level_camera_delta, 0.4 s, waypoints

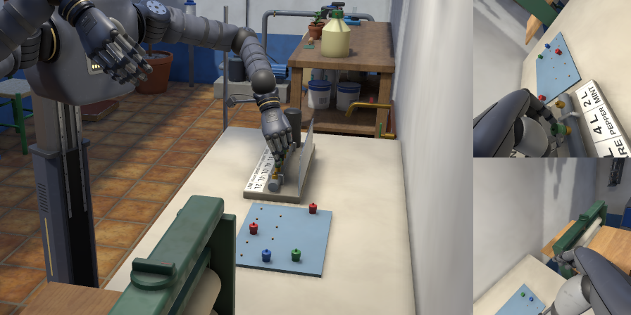R -179 247 1138, 71 67 23, 21 11 -97, 96, tips 15 -12 123, 21 106 124, 4 106 125, -13 107 122, -28 104 102. L 121 605 1538, 28 96 -2, -2 2 100, 6, tips 16 -31 124, 16 -60 125, 7 -45 63, -10 -43 56, -22 -42 51. Base. Camera 696, 0 36 93, 100 -1 0

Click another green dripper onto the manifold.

R500500500 L504513501497500500494t507454474i510545470m500500500r500500500l500500500 B500500500
